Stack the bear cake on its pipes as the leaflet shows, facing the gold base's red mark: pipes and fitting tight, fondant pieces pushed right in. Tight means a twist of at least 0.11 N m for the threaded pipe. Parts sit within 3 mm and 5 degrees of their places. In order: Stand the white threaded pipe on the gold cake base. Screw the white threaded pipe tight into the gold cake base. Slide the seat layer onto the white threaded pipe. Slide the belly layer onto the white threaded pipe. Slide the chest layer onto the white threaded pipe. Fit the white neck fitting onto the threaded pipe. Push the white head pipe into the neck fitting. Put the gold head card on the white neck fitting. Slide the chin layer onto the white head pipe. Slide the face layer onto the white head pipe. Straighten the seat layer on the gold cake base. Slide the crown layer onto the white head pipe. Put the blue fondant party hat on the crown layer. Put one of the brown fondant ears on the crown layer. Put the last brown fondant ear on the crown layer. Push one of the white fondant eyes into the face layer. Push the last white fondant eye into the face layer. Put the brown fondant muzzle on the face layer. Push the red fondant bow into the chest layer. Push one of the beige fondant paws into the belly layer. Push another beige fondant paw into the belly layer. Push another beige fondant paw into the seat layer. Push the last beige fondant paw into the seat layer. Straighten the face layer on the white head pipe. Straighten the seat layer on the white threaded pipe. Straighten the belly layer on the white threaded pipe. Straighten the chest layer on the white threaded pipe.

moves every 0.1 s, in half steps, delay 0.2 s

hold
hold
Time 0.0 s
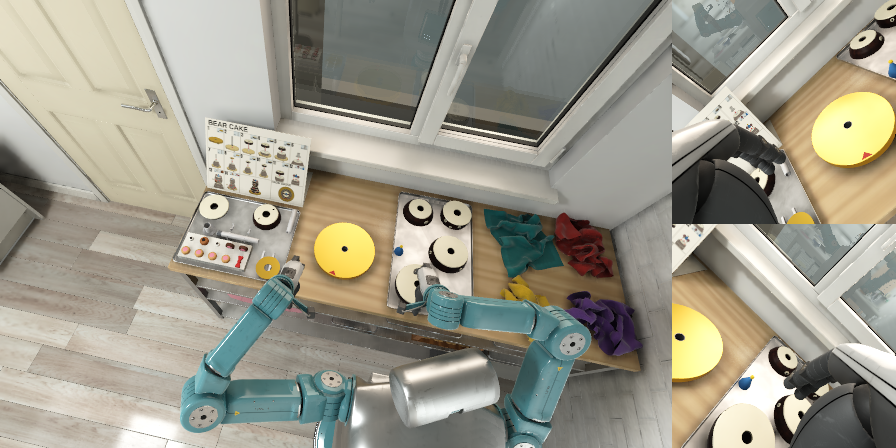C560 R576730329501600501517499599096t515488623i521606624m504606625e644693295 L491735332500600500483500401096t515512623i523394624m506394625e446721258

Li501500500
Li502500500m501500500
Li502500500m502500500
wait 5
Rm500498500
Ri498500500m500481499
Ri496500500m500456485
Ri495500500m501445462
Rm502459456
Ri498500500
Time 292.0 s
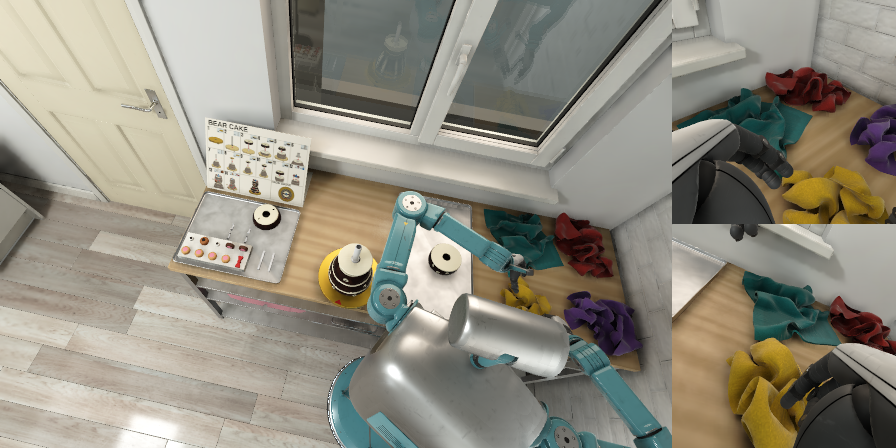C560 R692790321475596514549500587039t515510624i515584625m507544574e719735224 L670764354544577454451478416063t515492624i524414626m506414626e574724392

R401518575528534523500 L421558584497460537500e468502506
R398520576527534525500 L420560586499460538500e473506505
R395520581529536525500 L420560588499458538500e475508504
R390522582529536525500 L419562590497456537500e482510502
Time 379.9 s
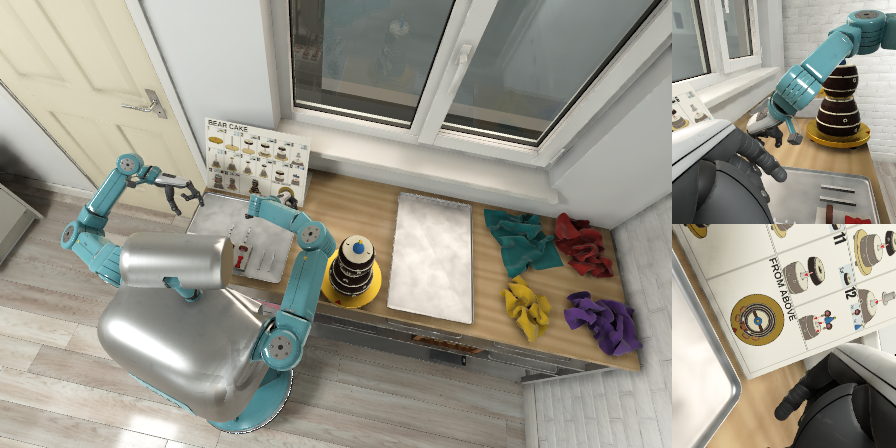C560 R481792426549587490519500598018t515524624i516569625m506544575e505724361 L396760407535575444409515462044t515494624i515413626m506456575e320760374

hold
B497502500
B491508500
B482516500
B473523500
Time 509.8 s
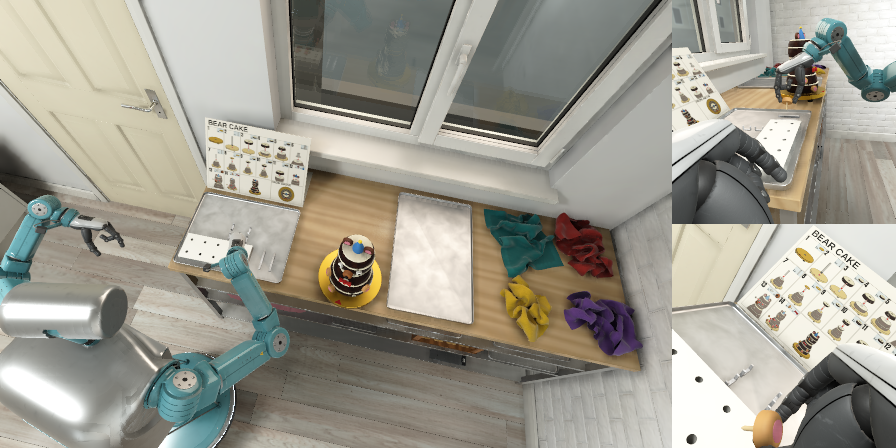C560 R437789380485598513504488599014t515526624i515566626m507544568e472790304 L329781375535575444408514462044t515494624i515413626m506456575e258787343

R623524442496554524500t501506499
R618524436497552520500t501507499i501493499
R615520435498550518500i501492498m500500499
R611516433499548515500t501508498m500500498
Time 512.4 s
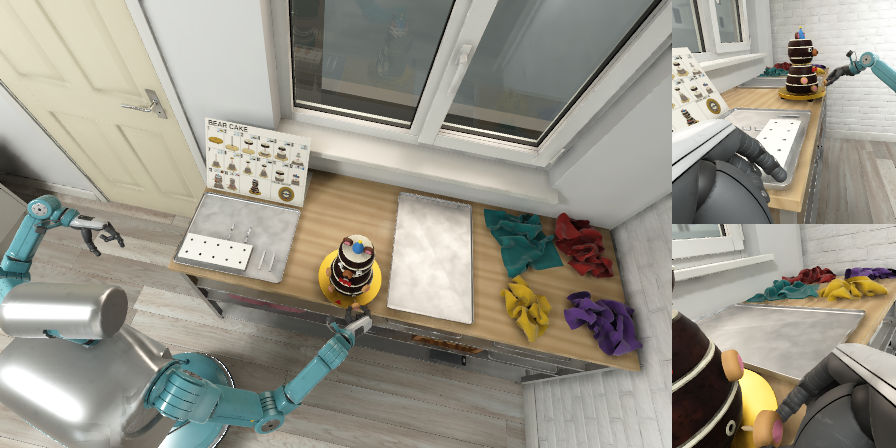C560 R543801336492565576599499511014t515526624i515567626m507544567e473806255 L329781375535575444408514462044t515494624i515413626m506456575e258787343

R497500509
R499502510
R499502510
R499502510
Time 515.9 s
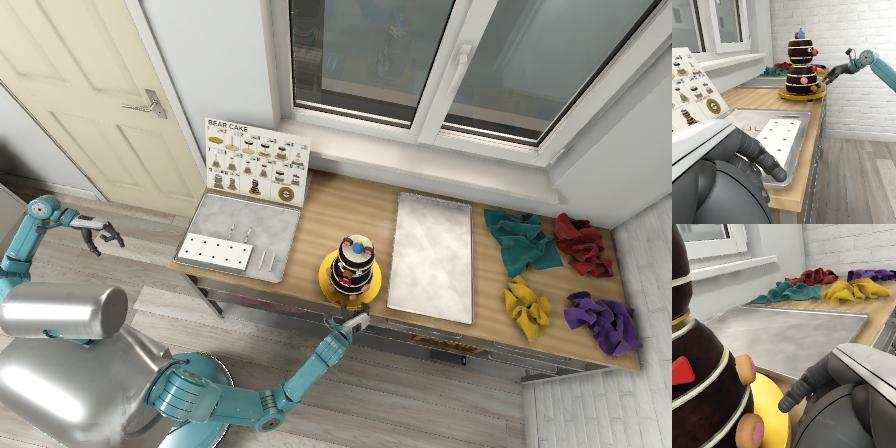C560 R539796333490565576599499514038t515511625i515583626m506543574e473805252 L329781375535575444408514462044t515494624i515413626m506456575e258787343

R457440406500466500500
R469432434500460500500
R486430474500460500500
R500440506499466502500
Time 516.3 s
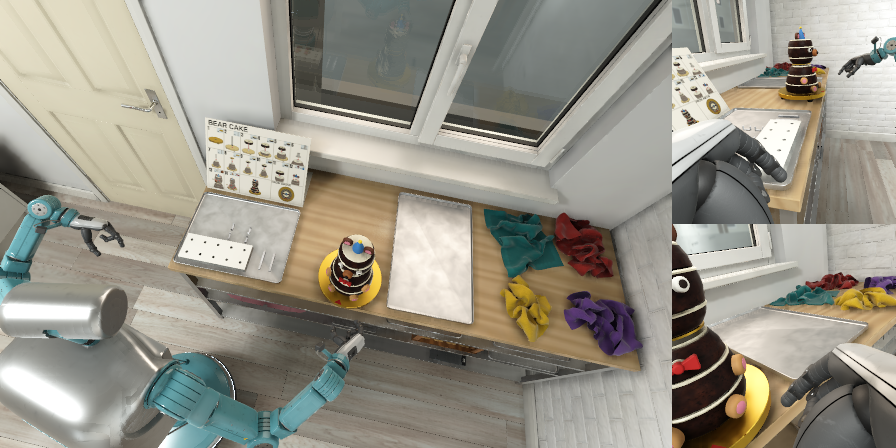C560 R531786315477565573595498531043t515507624i515586626m506543574e472803241 L329781375535575444408514462044t515494624i515413626m506456575e258787343

R509458522499476502500
R510476520502488501500
hold
R501498503500500500500
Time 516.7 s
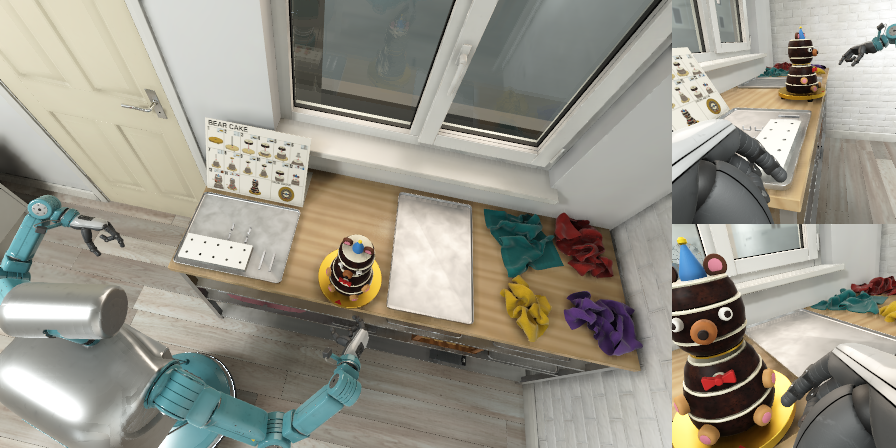C560 R531775316461565566586499552043t515507624i515586626m506543574e483792241 L329781375535575444408514462044t515494624i515413626m506456575e258787343

hold
R500500500500500500500
Rt500506500i500498500 Lt500495500i500505500
hold
hold
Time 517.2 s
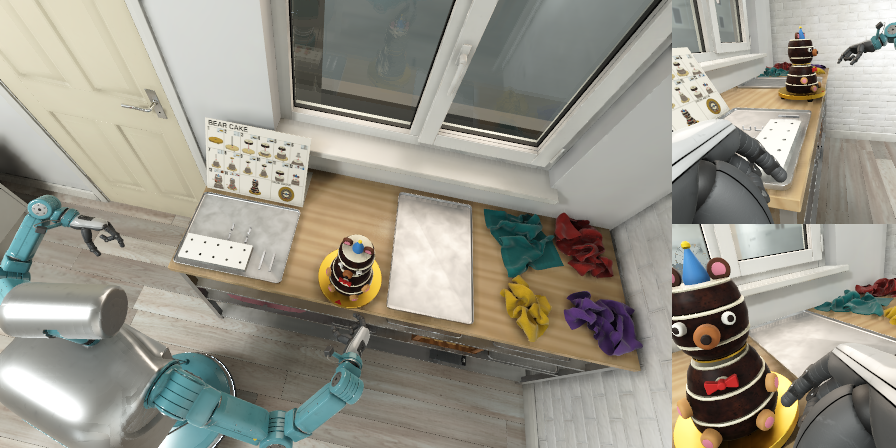C560 R531775317461565566586499552043t515507624i515586626m506543574e483791241 L329781375535575444408514462044t515493624i515413626m506456575e258787343

Rt500503500i500497500 Lt500496500i500504500
Rt500502500 Lt500498500i500502500
Lt500494500i500506500m500500497
Ri500497500 Lt500501500i499500500m500501500
Ri500499500 Lt500497500i500504500m500501500
Rt500505499i500495499m500500498 Lt500501500i500499500
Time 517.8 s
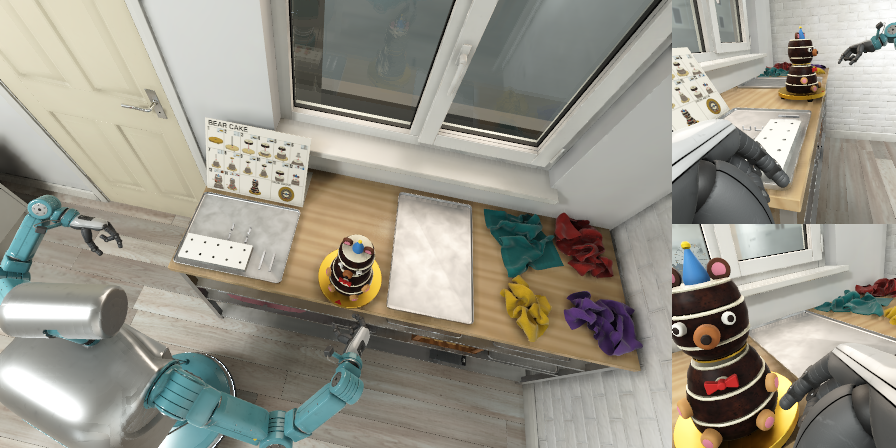C560 R531775317461565566586499552034t515514624i515583626m506543574e483791241 L329781375535575444408514462033t515487624i515420626m506456574e258787343

Rt500499500i500500499m500500501
Rt500504500i500495500m500500499
Rt500498500i500501500m500500501
hold
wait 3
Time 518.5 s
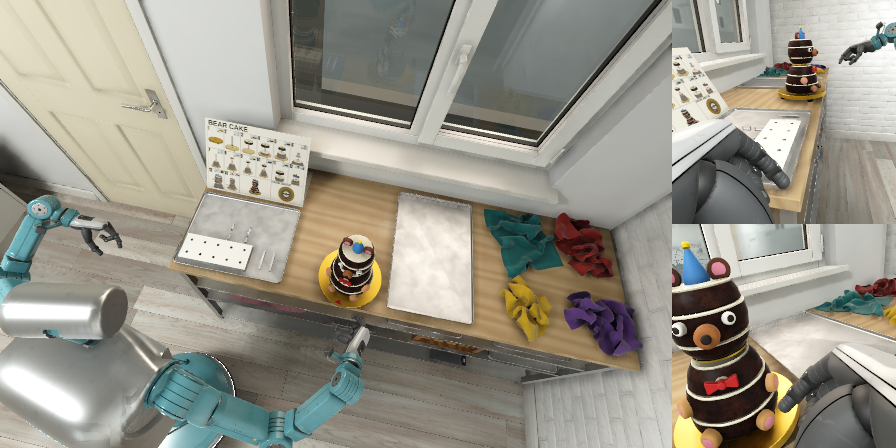C560 R531775317461565566586499552032t515515624i515580625m506543574e483791241 L329781375535575444408514462032t515486624i515421626m506457574e258787343

B501499499
B507494490
R502502501 B517484473
B527473456
B534466445
B536464441
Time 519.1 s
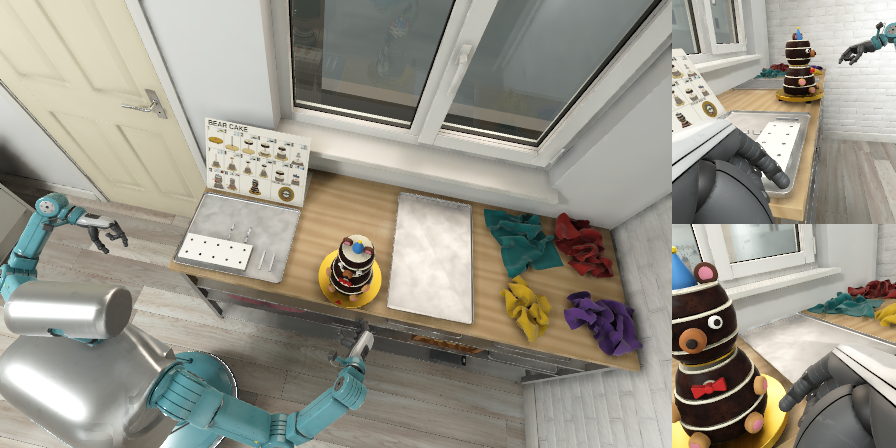C560 R536774312464565567588498548032t515514624i515580625m506543574e486791238 L337781378533575443407515466032t515486624i515421626m506457574e266787349

B534466444
B528472455
L498500499500500500500 B518482471
hold
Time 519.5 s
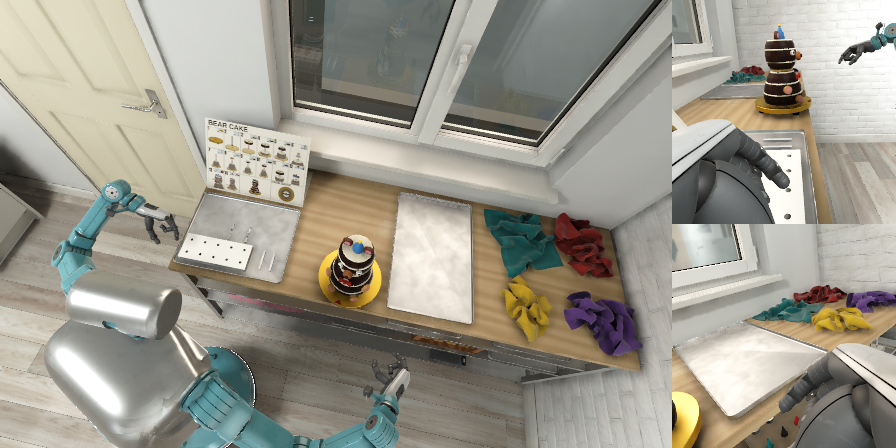C560 R566775284477565573595499531032t515514624i515580625m506543574e503792221 L384781388521575437402514485032t515486624i515421626m506457574e310787374

hold
hold
hold
hold
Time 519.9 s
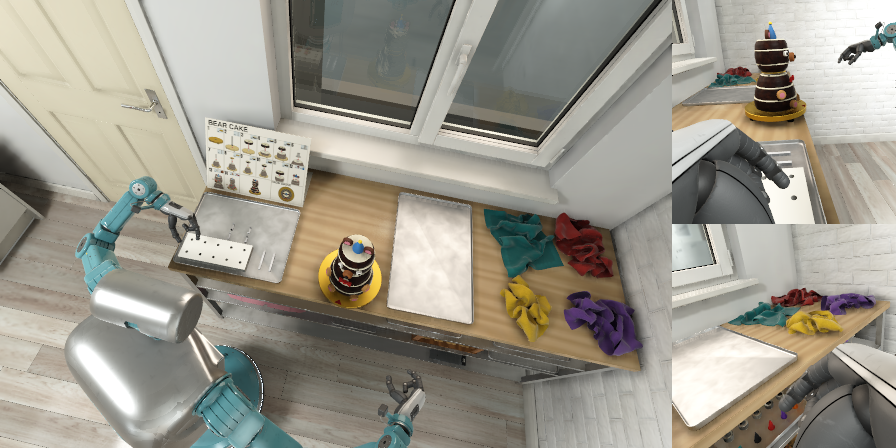C560 R570775279480565574596499528032t515514624i515580625m506543574e505791219 L392781388518575436402514488032t515486624i515421626m506457574e315786376

hold
hold
hold
R498496518500496500500 L518498498500496500500
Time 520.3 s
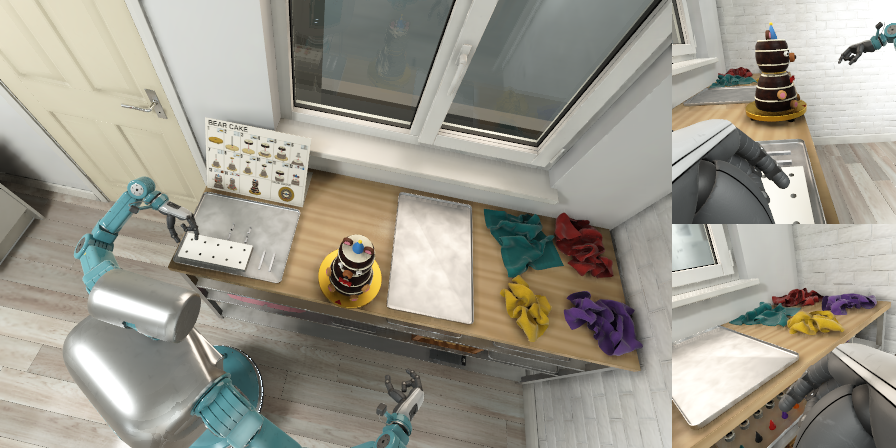C560 R570775279480565574596499528032t515514624i515580625m506543574e505791219 L391782388519575436402514488032t515486624i515421626m506457574e314787376

R493492542500488500500 L541494498498492499500
R488488576500480500500 L573488497496486501500
R484482605500472500500 L599484495496480501500
R482480623499468502500 L615480492496478501500
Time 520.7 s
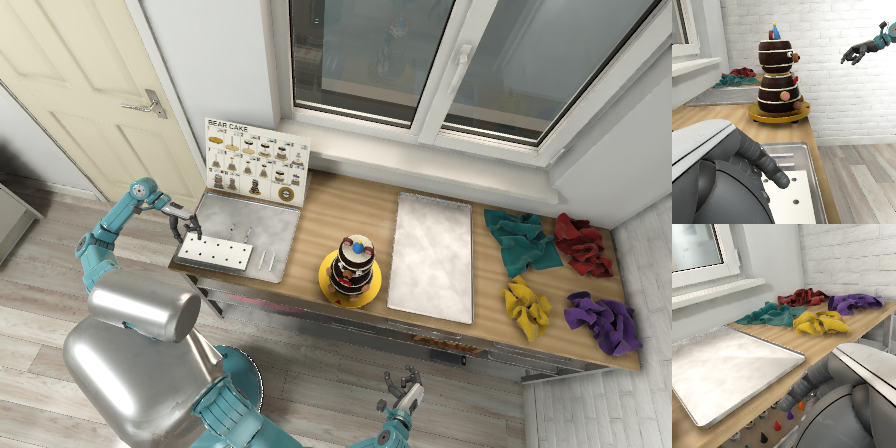C560 R569774285475565572594499533032t515514624i515580625m506543574e508789221 L398781388521574437402514484032t515486624i515421626m506457574e316785379

R480478629502466501500 L624480491494476498500e565498549
R479478630502466501500e549468581 L626480492492474497500e584512545
R480480633502466501500e545476605 L626480492492474497500e596514541
R479480635502466501500 L624480491494474500500e604512535
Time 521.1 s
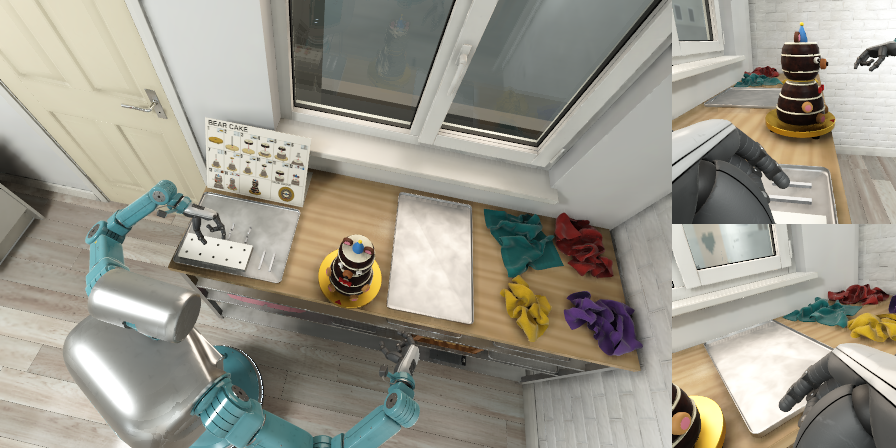C560 R564769311458565564584500555032t515514624i515580625m506543574e519780233 L423777386530572438406512468032t515486624i515421626m506457574e330784390

R479478635502466501500 L625480489494474500500
R476478632502468501500 L627480490494474498500
R477480623501470498500 L627480490494474498500
R483484594501476498500 L625480489494474500500
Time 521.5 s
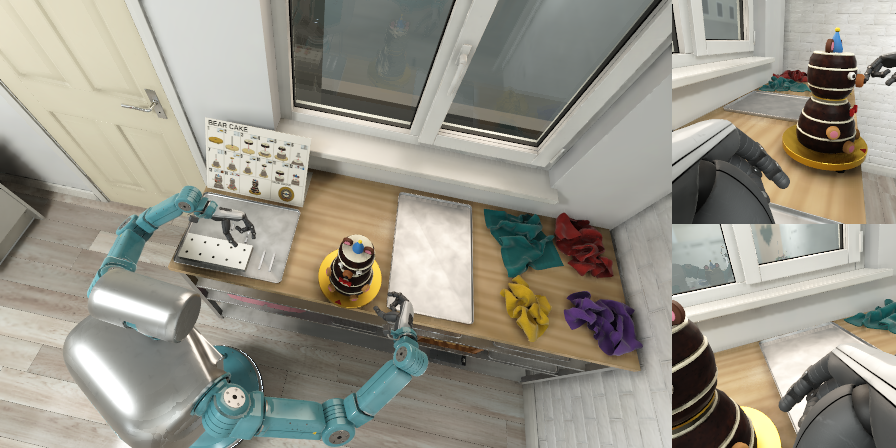C560 R560766336445564553569500572032t515514624i515580625m506543574e525775252 L446773385539570440412509453032t515486624i515421626m506457574e347785395

R489490560501484498500 L625480489494474500500
R494496528 L627480490494474500500
L627480490494474500500
L626482488494474500500
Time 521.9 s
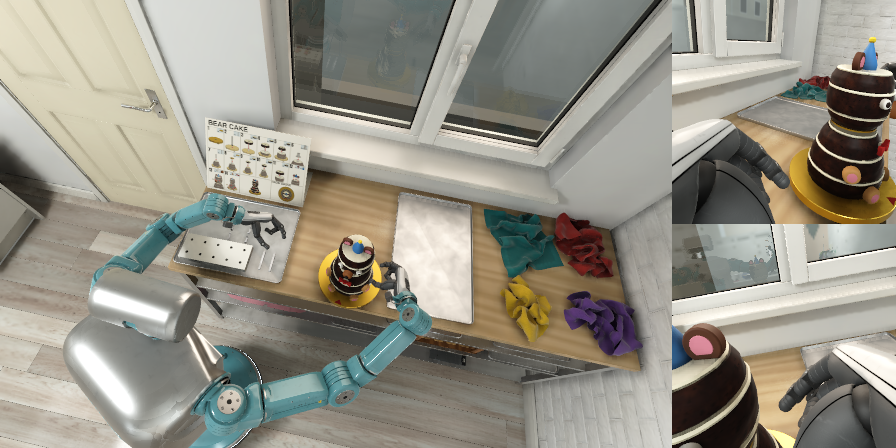C560 R556762355436565542555500584032t515514624i515580625m506543574e525766273 L473769383549567445422507438032t515486624i515421626m506457574e372784397

L626482488494474500500e604460471
L620482490494474500500e593446472
L612482491496476499500e586448463
R500498500 L586486492496482499500e568462463
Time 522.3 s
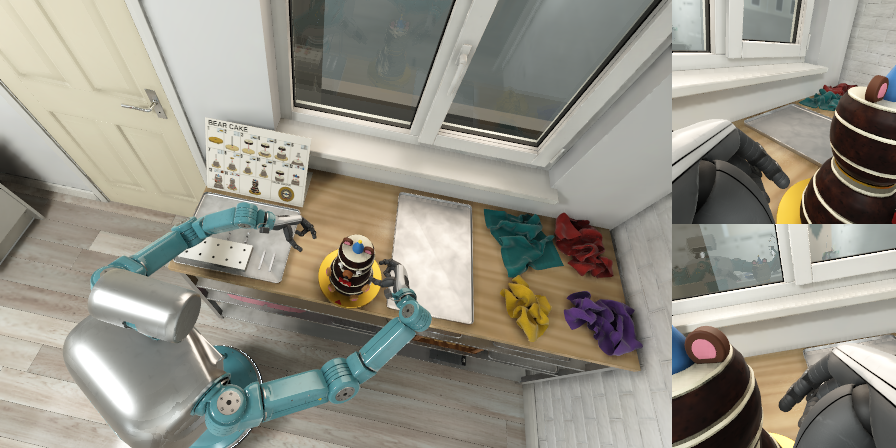C560 R556762356436565542555500584032t515514624i515580625m506543574e525766274 L504764380559565452436502423032t515486624i515421626m506457574e401774390

L555492494498488499500
R499500502 L528498499498492499500
hold
hold
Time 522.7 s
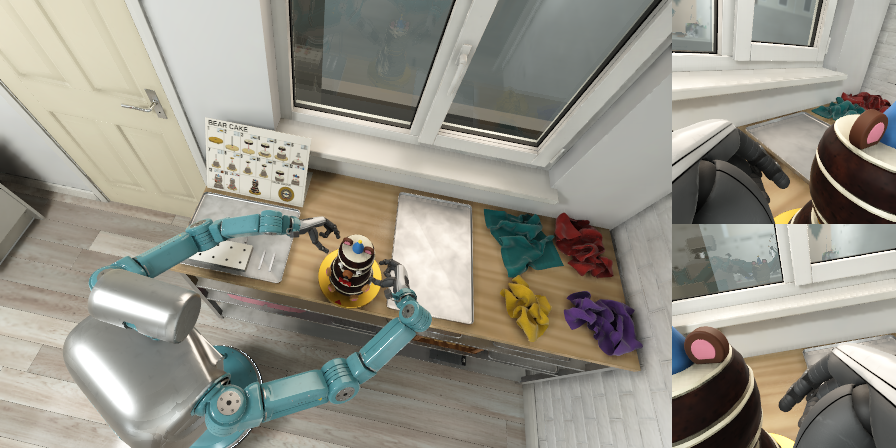C560 R556762356436565542555500584032t515514624i515580625m506543574e525765274 L519762379564564457444501417032t515486624i515421626m506457574e410768385

hold
R494502506 L510504495500502500500
R486504510499502502500 L519506490
R481506510 L522508487500502500500
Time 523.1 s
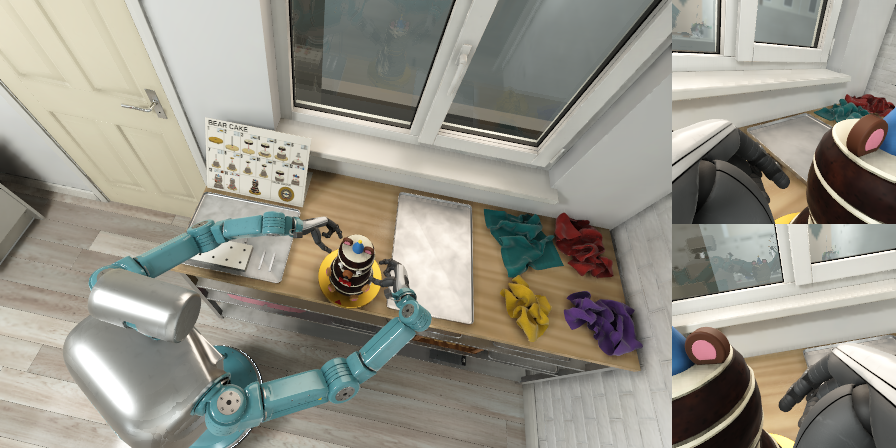C560 R556762357436565542555499584032t515514624i515580625m506543574e525765274 L520762379565564458446500416032t515486624i515421626m506457574e411768384

R482504508500502500500 L519506488500502500500e510486495
R485502507 L515502488e506482500
R488500504 L509500493e503484503
R494500504500498500500 L505500493e501488503
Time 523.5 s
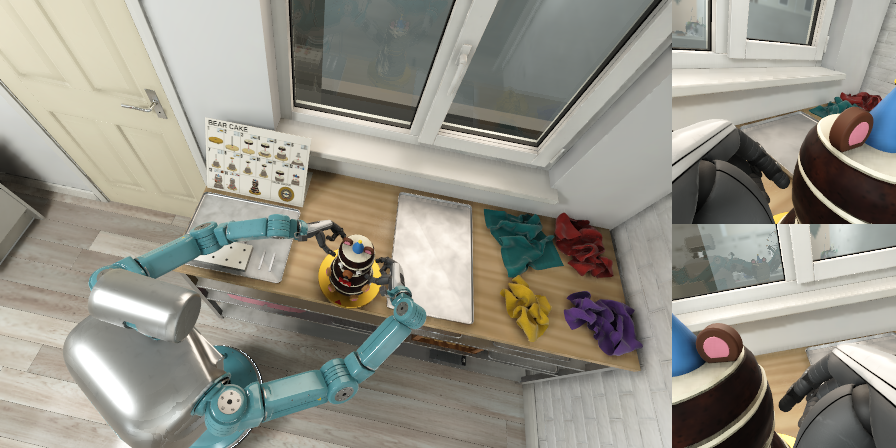C560 R552763359437564543556500583032t515514624i515580625m506543574e525768274 L524763377564564457444500417032t515486624i515421626m506457574e414767382

Ri500499500 L503500492500498500500e499490504
R497500503500496500500 L501500492500496500500t500499500e499490504
R499500502500496500500i500498500 L500500494e499492504
R503500499 L496500499e496496505
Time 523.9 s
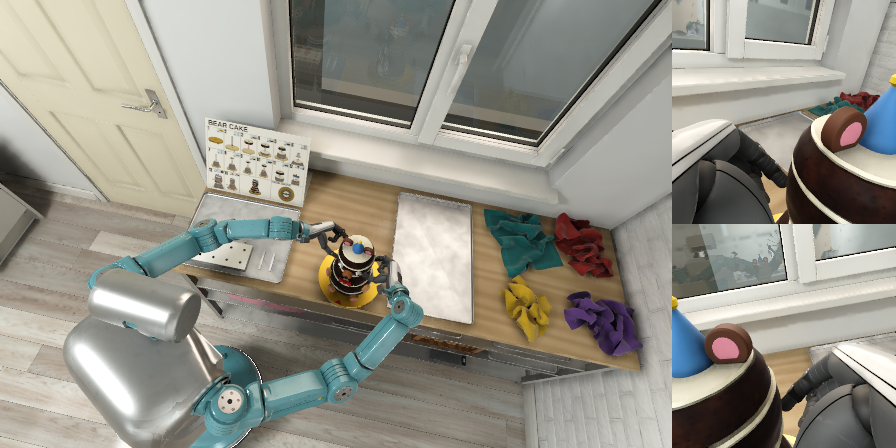C560 R551763360436565542555500583033t515514624i515581625m506543574e524768275 L525763376565564458445500416033t515486624i515419626m506457574e414763383

R506500494 L493500502500500500500i501503500
R509500493i501498501 L490500505
R508500494 L490500505
R505500498i501500500
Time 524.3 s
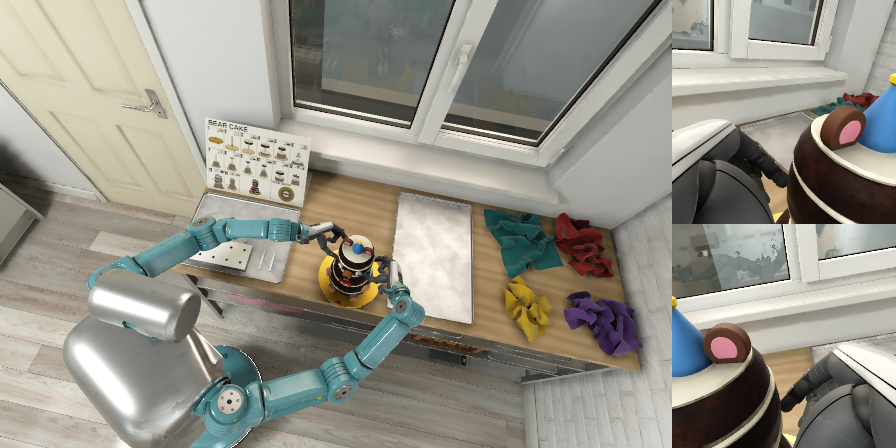C560 R552763359436565541554500584032t515514624i515579625m506543574e524767275 L524763376565564459446500416032t515486624i515421626m506457574e413763384

Ri500501499 Li500499500
hold
hold
hold
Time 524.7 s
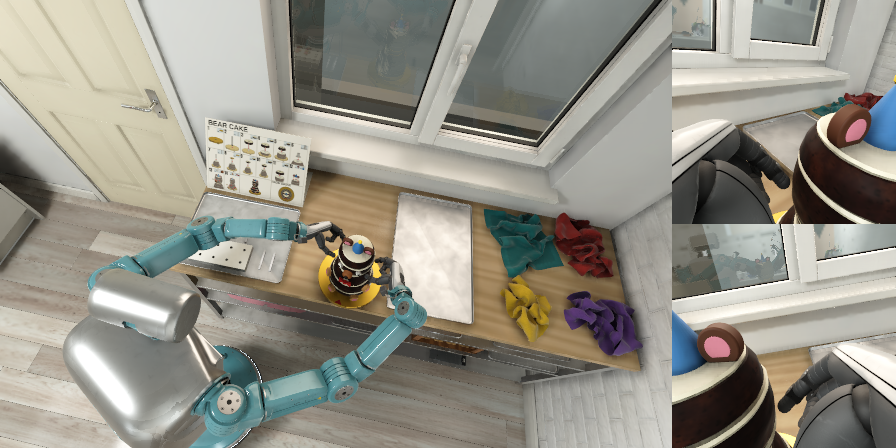C560 R552763358436565541554500584032t515514624i516579625m506543574e525767275 L523763376565564459446500416031t515485624i515421626m506457574e412763385

hold
R500500500500502500500 L501498503500502500500
R498500499500504500500 L505498504500504500500
R496500499500506500500 L507500505500506500500
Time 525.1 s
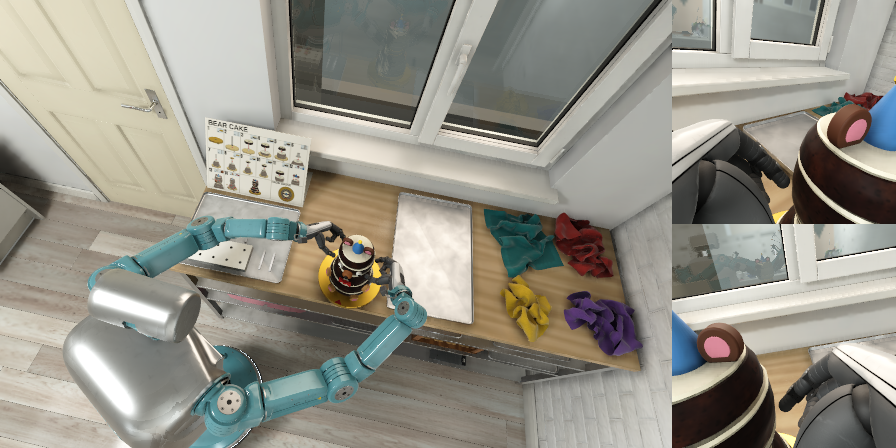C560 R552763359436565542554500584033t515514624i515579625m506543574e525767275 L523763377565564458446500416032t515485624i515421625m506457574e412763385

R494500500500506500500 L508500503500506500500
R492500504 L509500499500504500500
R492500506 L509500493
R492500506500498500500 L507500492500498500500
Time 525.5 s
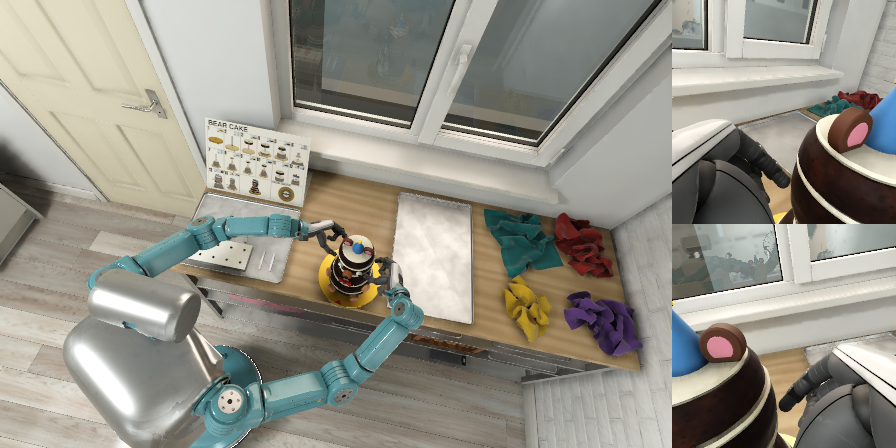C560 R552763359438565544557500582033t515514624i515579625m506543574e524769273 L525763377563564456443500418032t515485624i515421625m506457574e413762384

R494500504500496500500 L503500492500496500500
R498500506500494500500i500499501 L501500492500494500500t501500500i500501500
R498500506502492501500 L501500492500494500500
R499500504502492501500i501497501 L500500494500496500500
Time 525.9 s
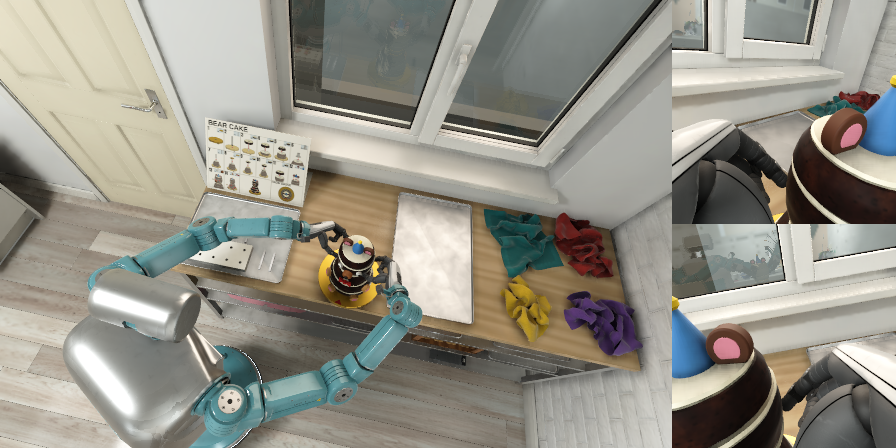C560 R551763359437565543556500583033t515514624i515581625m506543574e524769274 L526763376564564457444500417033t514486624i515419625m506457574e414762383

R501500503t501503500i501496500 L498500495500496500500
R504500499t501507500i501493499m500500497 L494500498t502499500i501503500
R508498494500498500500 L490500503
R509498493t501507500i501494500m500500497 L490500505
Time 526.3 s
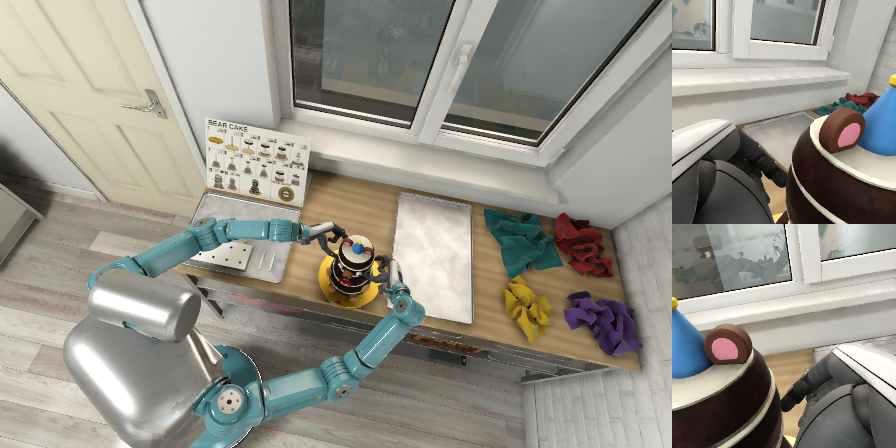C560 R551763360435564541553499585032t515515624i515580626m506543574e524768276 L525763376565564460448500415033t514486624i515419625m506457574e414762383

R508500494t500496500i500504500m500500502 L492500506
Rm500500503 L494500504t499500500i500499500
R503500499
L500500500
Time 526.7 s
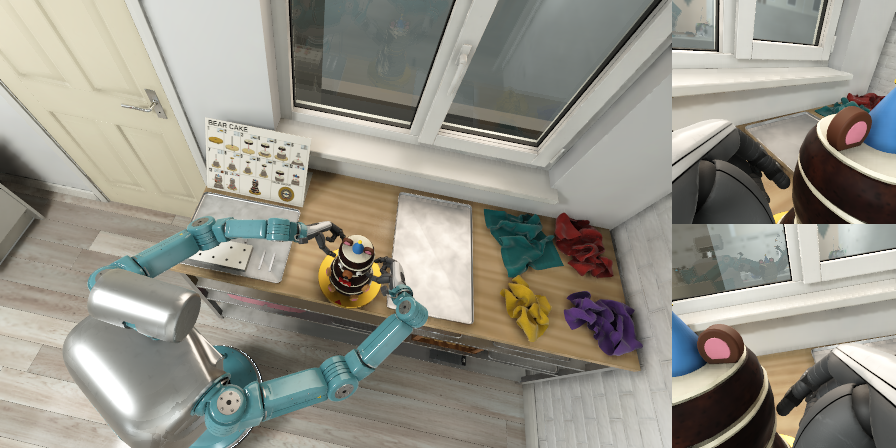C560 R553763359435564540552499585026t515519624i516576625m506543572e524766276 L523763376565564460448500415031t516486624i516422625m506457574e413763384

hold
hold
R498500499500502500500 L502500501500502500500
R496500499500506500500 L504500501501506498500
R494502498500508500500 L508500503501508498500
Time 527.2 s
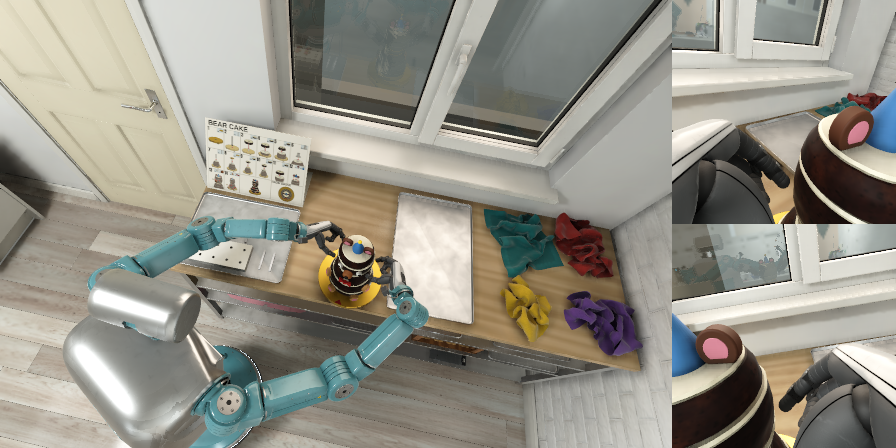C560 R553763359435564541553499585032t515515624i515580625m506543574e525766276 L523763377565564460447500415032t515486624i516421625m506457574e412763384

R494500500500508500500 L509500503500508500500
R490500503 L509498499
R490500505 L510500495
R491502507 L509502493
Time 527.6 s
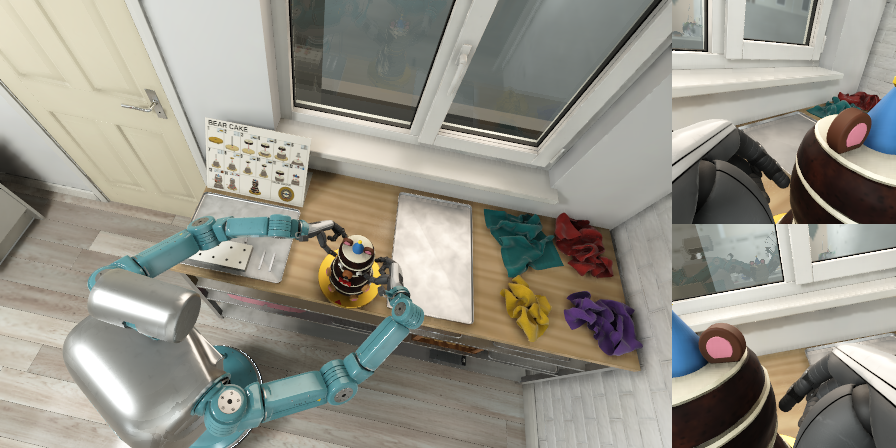C560 R551763359437564544557499582032t515515624i515580625m506543574e524769273 L525763377563564456443500418032t515486624i515421625m506457574e413763384

R494500506500496500500 L505500491500498500500
R495500507500494500500i500498500 L503500491500494500500t501499500i500501500
R497500508500492500500i500498501 L503500491500494500500t502499500
L501500492500496500500
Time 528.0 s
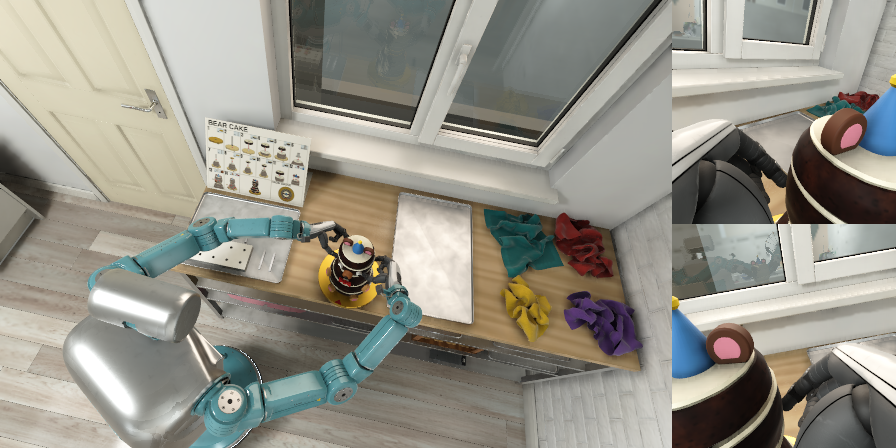C560 R550763360437564543556499583034t514514624i515581625m506543574e524770274 L526763376564564457444500417033t513487624i515420625m506457574e414762383

R499500504499496502500i501497501 L498500493498496499500
R503500499500496500500t502501501 L494500498t502495500i501505500
R508500494i501496500 L491500501t502493500i501508500m500500497
R511498493t501501500 L490500505500500500500t501493500
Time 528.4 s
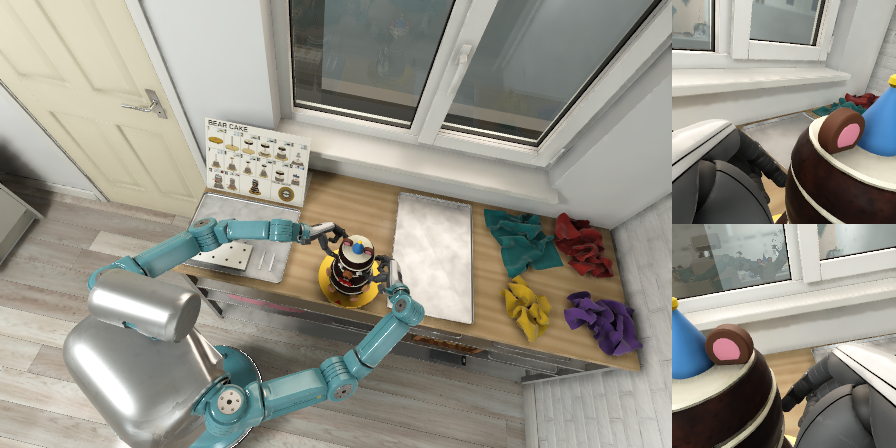C560 R551763360435564541553500585034t514513624i515580626m506543574e524768276 L526763376565564460447500415034t514487624i515419625m506457574e414763383

R511498493 L490500505t501495499i501506499m500500497
Ri500501500 L494500504t500502500i500498500m500500502
Lt500506500i500494500m500500503
Ri500502499
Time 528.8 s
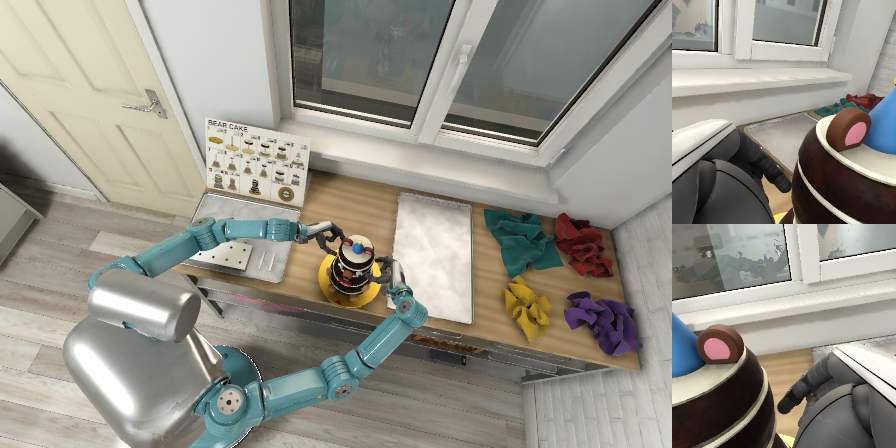C560 R553763359435564540553500585031t516515624i515577626m506543574e524766276 L524763376566564460447500415023t515480624i516427625m506457571e413764384

hold
Ri500501500
hold
L498500499
R503496497 L496496501
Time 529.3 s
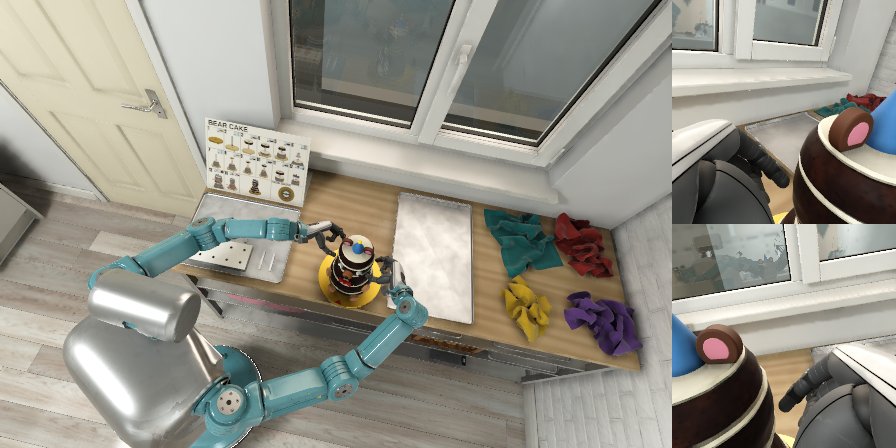C560 R553763359435565540553500585032t516515624i515579625m506543574e524766276 L524763377566564460447500415032t515485624i515421625m506457574e413764384

R507490492t499498500i500501500 L489492502t500502500i500499500
R508490473t499492500i500507500 L471492492t500507500i500493500e481502519
R504494453 L452500481t500508500i500493500e467514526
R497508427 L429518460e455534526
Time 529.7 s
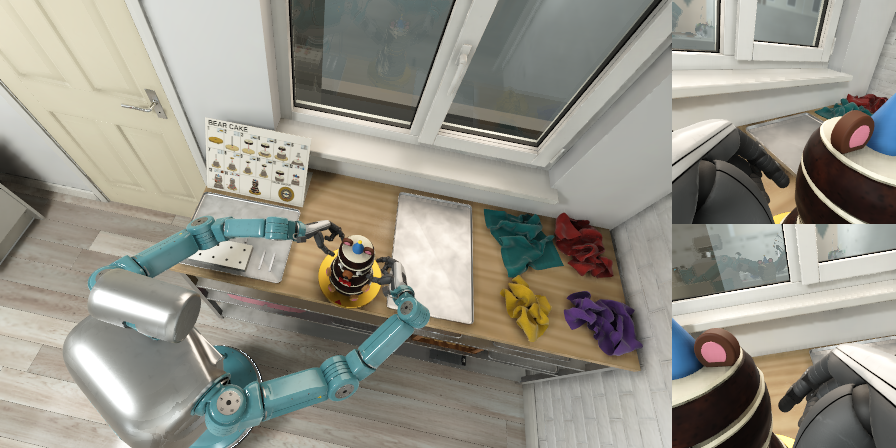C560 R554761356435564540553499585035t515512624i515581626m506543574e525765275 L520762376566564460447500415035t515487624i515419625m506457574e411764386

R489520405 L408534442e445550523
R487528389 L404540436e445552518
R485530386 L413540441e451546512
R486530395 L439530457e468532506
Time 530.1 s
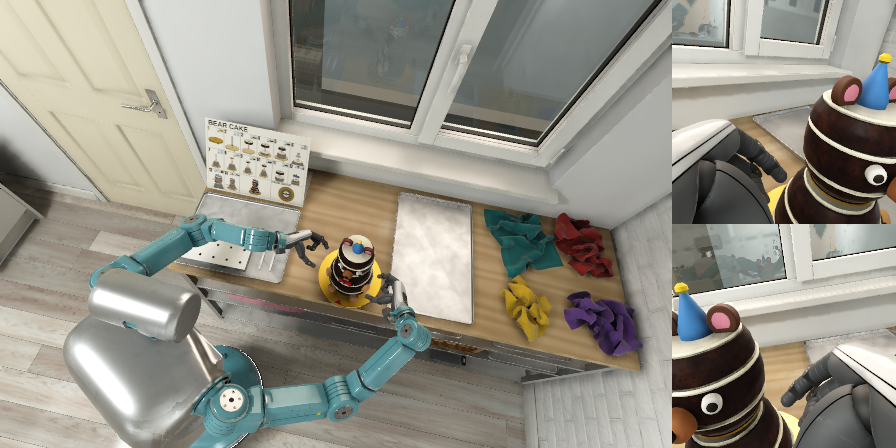C560 R553764340436565541553499585043t515507624i515586626m506543574e526771263 L505766367566564460448501415043t515493624i515414625m506457574e403770390

R488528404 L464518475e482516502
R490522426 L485510488
R493514449
R495508473
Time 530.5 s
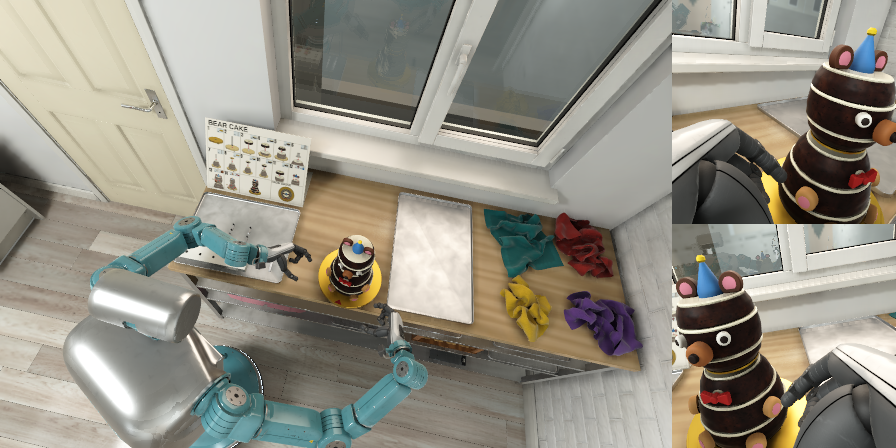C560 R550770319436565541553499585043t515507624i515586626m506543574e522779243 L494772359566564460448501415044t515494624i515414625m506457574e395777392

hold
R501500498
hold
Rt501503500i500499500 L500500500t500497500i500503500
